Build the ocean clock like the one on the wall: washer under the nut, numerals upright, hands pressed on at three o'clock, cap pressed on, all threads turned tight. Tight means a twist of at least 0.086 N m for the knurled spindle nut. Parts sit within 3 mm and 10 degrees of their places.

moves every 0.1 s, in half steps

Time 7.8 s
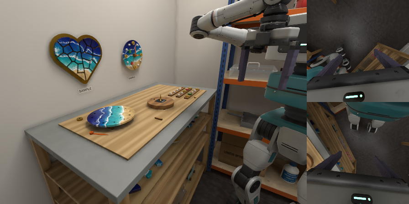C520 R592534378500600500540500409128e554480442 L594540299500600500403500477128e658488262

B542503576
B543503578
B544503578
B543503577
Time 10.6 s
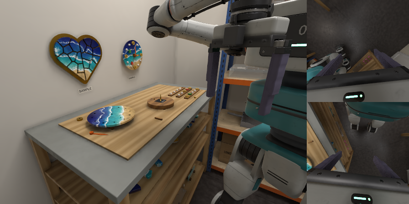C520 R545534336500600500543500410128e506480396 L549540257500600500403500474128e619488222

B517499418
B517499416
B518499416
B518498416
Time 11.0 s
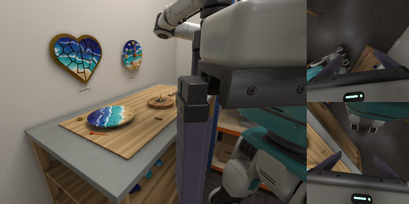C520 R535534353500600500519500402128e512480421 L519540275500600500400500499128e578488224

B518498417
B517499418
B517499419
B516499421
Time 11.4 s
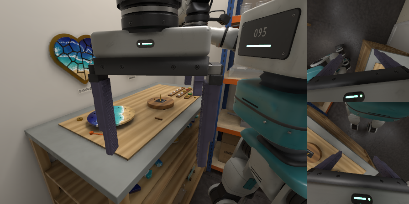C520 R530534369500600500497500400128e524480443 L498540297500600500402500521128e539488236

B516499425
B515499428
B514499432
B513499436
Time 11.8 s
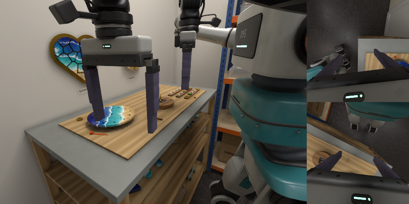C520 R529534388500600500473500404128e539480459 L480540326500600500410500544128e508488254

B513499442
B512499447
L499500498 B510500452
B508500458
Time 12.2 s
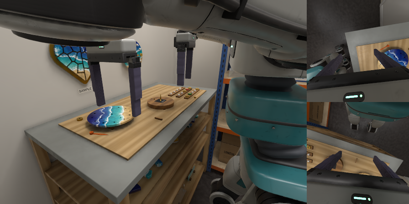C520 R531534400500600500458500409128e553480469 L473540346500600500419500558128e488488272

B507500465
B506500472
R499500498 B505500478
L501500497 B504500485
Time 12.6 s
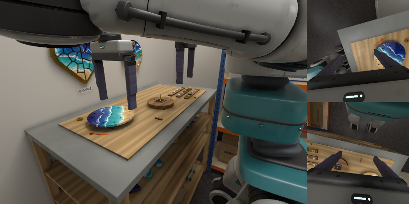C520 R532534406500600500451500413128e561480474 L470540357500600500423500564128e479488283

B502500492
hold
hold
hold
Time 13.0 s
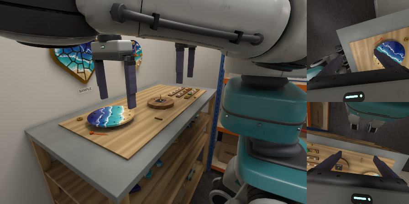C520 R532534406500600500450500413128e562480474 L470540358500600500424500565128e477488284

hold
R485506506500512500500 L478514519
R470514512500522500500 L454528537
R457522517500530500500 L437540551
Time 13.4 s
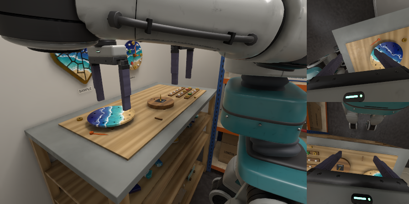C520 R528536408500600500441500419128e562480474 L463544363501600500424500565128e476489288

R451522518500536500500 L429544558
R447522520500538500500 L427546561501498502500
R447524520500538500500 L423546563e487512576
R449524519501538502500 L423548563e489512584
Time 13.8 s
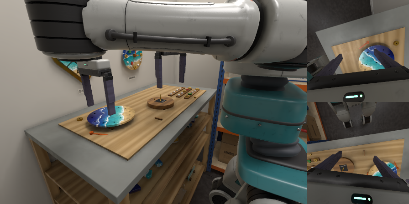C520 R517541412501600500420501440128e560483473 L448554376501600500423501564128e472492304

R449522519499538503500 L423548563e496514587
R449522519499538503500 L425550562
R449524519500538500500 L429552558
R449522519500538500500 L452552541
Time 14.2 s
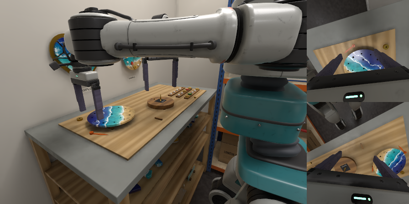C520 R507545416501600500408501462128e557485471 L434563388501600500423501564128e473497324

R449524519501538502500 L476552518499498503500
R449522519501538502500 L490532506
R449522519501538502500 L497512502
R449524519501538502500
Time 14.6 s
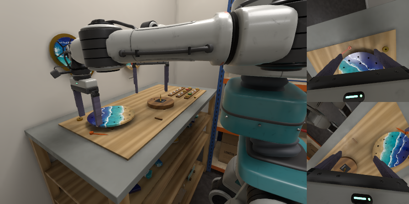C520 R495551421501600500400501494128e554488468 L431571391500600499423501564128e474500330

R449524519501538502500
R449522519499536503500
R449522519499536503500
R449524519500538500500
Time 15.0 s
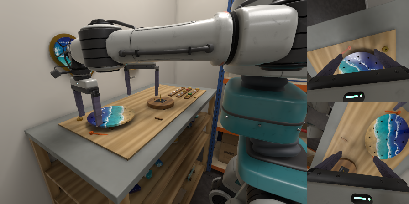C520 R484556426500600500402500522128e549490464 L431571391500600500423500564128e474500330

R449524519500538500500
R447522520501538502500
R447522520501538502500
R449526519501538502500
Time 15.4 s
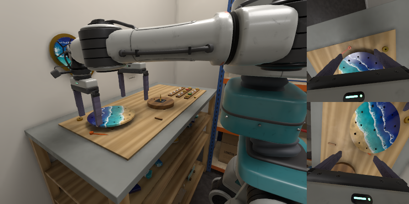C520 R472561430501600500413501549128e544493456 L431571391500600500423500564128e474500330

R451532518501536502500
R464542513501526502500
R477548508501516502500
R490532506
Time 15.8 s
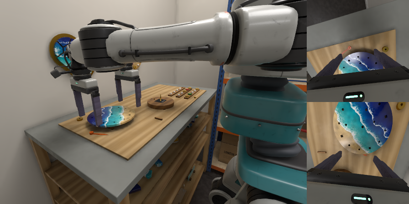C520 R466570433501600500423501564128e539498448 L431571391500600500423500564128e474500330

hold
hold
hold
R498514497 L499514498
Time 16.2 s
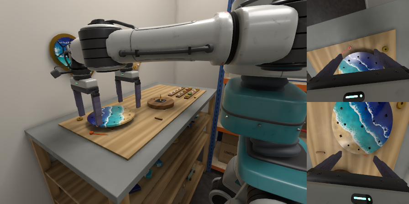C520 R466571433500600500423500564128e539499448 L431571391500600500423500564128e474500330

R497528495 L498528497
R500536496 L499534498
R499532498 L500532500
R496518497 L502518503
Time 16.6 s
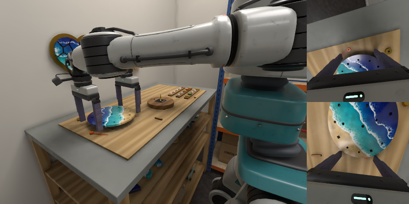C520 R465577432500600500423500564128e539502446 L431577390500600500423500564128e474503330

R495506496 L506506506
R497500495
hold
hold
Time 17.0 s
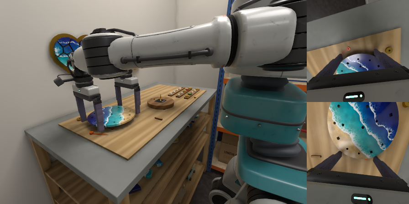C520 R465578431500600500423500564128e538503445 L431578391500600500423500564128e475504330

R498500501500500500471 L500500500502500499471
hold
hold
L500500500
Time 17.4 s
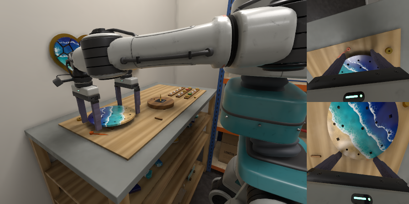C520 R465578432501600501423500563119e538503445 L431578391500600500423500563099e474504330

hold
L506500506500502500500
R495496491 L507498508
R495484491 L508486510
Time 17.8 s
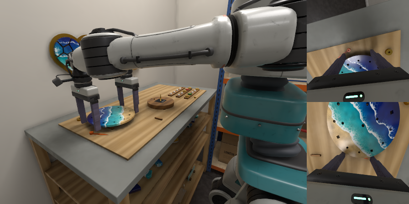C520 R465578432501600501423500564101e538503445 L430578390499600499422500563099e474504330

R495470491 L508472510
R495454491 L508454510
R499446494 L511446512
R516444505497504504500 L525444525503506498500
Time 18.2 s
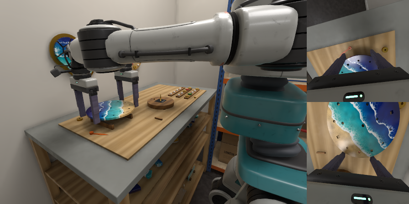C520 R466570433501600501423500564101e539498446 L431570390499600499422500563099e474500329

R538450515497508504500 L541450541503510498500
R557466528497510502500 L557466557501512497500e505478525
R570484534498512501500 L567486568501514497500e510486534
R573494537498512501500 L571496570502516499500e511496535
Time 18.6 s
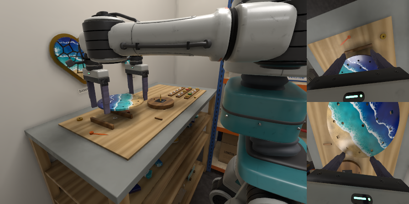C520 R478563439500600501428499569100e548494463 L440563399499600499427500568100e475496333

R575496536497512502500 L573496569503516498500e511496540
R573494537497512502500e569488567 L574494571503516496500
R573494537496512500500e569486558 L574494571503516498500
R573494537497512499500e570498552 L574496571503516498500
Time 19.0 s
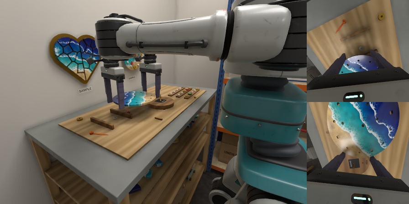C520 R495563448500600501434499575100e564492478 L453563412499600499433500574100e478496341

R572496535498512501500e569500546 L574496571503516498500
R571494536498512501500 L574496571503516496500
R570494534497512502500 L573496569503516496500
R558496530497510502500 L564496558503514498500
